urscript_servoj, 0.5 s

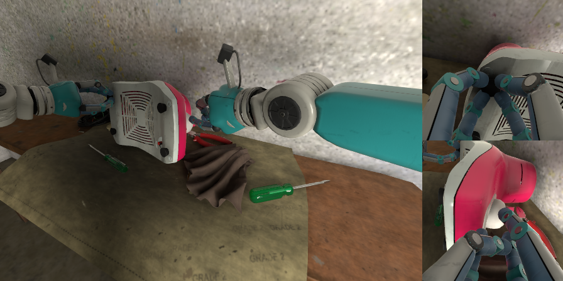R joints 61 1 -66 62 51 -15 138, 501 234 156, 35 87 -34, 57 -49 -66, 0, tips 0 17 108, 18 0 130, 0 26 132, -18 0 130. L joints 2 23 30 92 79 -47 100, 507 510 140, 95 -22 -22, 11 -42 90, 13, tips 0 12 122, 15 0 122, 0 -13 122, -12 0 122. Torso joints 432. Head 26 31. Camera 158 39 327, 77 37 -52, 44 -90 0
servoj([1.0617, 0.0117, -1.1592, 1.0842, 0.8962, -0.2665, 2.4056]) # right
rq_move(255) # right
set_thumb([0.000, 0.017, 0.108]) # right
set_index([0.018, 0.000, 0.130]) # right
set_middle([0.000, 0.026, 0.132]) # right
set_ring([-0.018, 0.000, 0.130]) # right
servoj([0.0284, 0.3995, 0.5289, 1.6104, 1.3709, -0.8274, 1.7392]) # left
rq_move(230) # left
set_thumb([0.000, 0.012, 0.122]) # left
set_index([0.015, 0.000, 0.122]) # left
set_middle([0.000, -0.013, 0.122]) # left
set_ring([-0.012, 0.000, 0.122]) # left
set_torso([0.432])
set_head([0.4536, 0.5495])

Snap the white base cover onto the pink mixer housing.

servoj([1.0747, -0.0015, -1.1666, 1.0585, 0.9127, -0.2560, 2.3988]) # right
set_thumb([0.000, 0.019, 0.107]) # right
set_index([0.018, 0.000, 0.131]) # right
set_middle([0.000, 0.024, 0.132]) # right
servoj([0.0228, 0.4011, 0.5300, 1.6114, 1.3796, -0.8368, 1.7344]) # left
rq_move(255) # left
set_thumb([0.000, -0.019, 0.097]) # left
set_index([-0.025, 0.000, 0.084]) # left
set_middle([0.000, 0.027, 0.083]) # left
set_ring([0.026, 0.000, 0.084]) # left
